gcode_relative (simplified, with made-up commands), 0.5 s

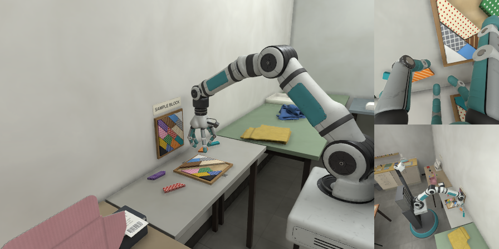R 667 -159 61, -1 1 -100, 92 39 0, 53, tips 0 -34 146, 112 -36 130, 20 28 146, -20 28 146, -113 -37 129. Base. Camera 48 778 542, 57 -76 -32, -81 -59 -4

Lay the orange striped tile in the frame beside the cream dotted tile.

G91 G1 X18.1 Y-45.9 Z-17.3 A-0.3 B-0.1 C-10.5 S52.5
